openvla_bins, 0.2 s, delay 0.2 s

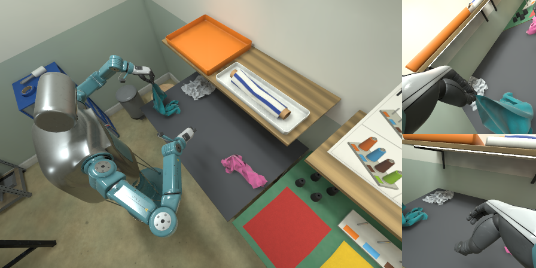R -92 4 1013, -23 3 97, 80 -57 21, 61, tips 15 9 125, 21 85 126, 4 84 126. L -301 -319 1160, 30 43 85, -92 36 14, 0, tips 15 -44 124, 22 -50 126, 4 -41 122. Base. Camera 1073, -13 -49 -86

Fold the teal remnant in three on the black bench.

128 126 127 141 118 132 161 128 128 128 128 128 128 128 128 128 134 123 102 129 132 125 0 128 128 128 128 128 128 128 128 128 128 128 128
